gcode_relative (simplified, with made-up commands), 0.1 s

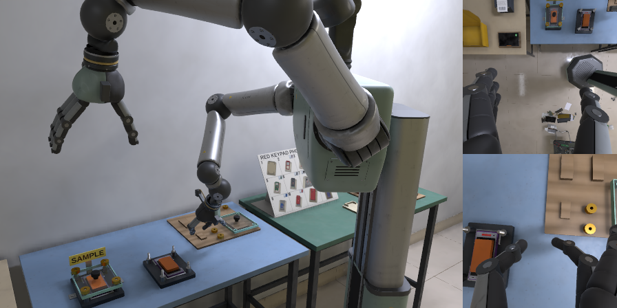R 432 -322 887, 33 -40 -85, -76 -65 1, 38, tips 0 -30 145, 23 102 130, 0 26 146, -23 102 130. L 591 258 1387, 20 -17 -97, -87 -49 -9, 126, tips 0 76 145, 23 -74 147, 0 -74 147, -23 -74 147. Base. Camera 337 1012 1588, -2 -96 -29, -100 1 1

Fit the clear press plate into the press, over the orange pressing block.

T1 G91 G1 X-15.5 Y-18.2 Z0.4 A-0.8 B-0.8 C0.0 S35.5
T1 M100 (thumb) 0.0 2.6 -0.5
T1 M100 (index) 0.0 -2.0 2.1
T1 M100 (middle) 0.0 -3.6 -0.7
T1 M100 (ring) 0.0 -2.6 1.8
